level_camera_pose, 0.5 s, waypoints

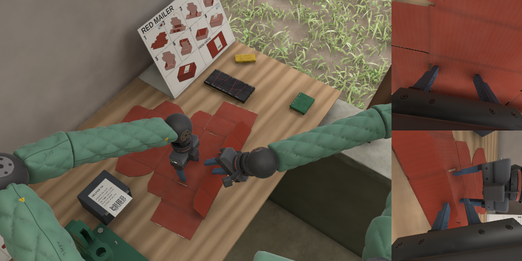R 48 1086 639, -65 68 34, -60 -73 31, 33. L -26 1133 664, 15 99 -8, 48 0 88, 80. Base. Camera 1149, 0 81 59, 100 0 0
R512771410435568534440427531033 L493783416515599492548500588080 B500500500

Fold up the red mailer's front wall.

R511772410434567534440426531033 L494787416516598492549500587080
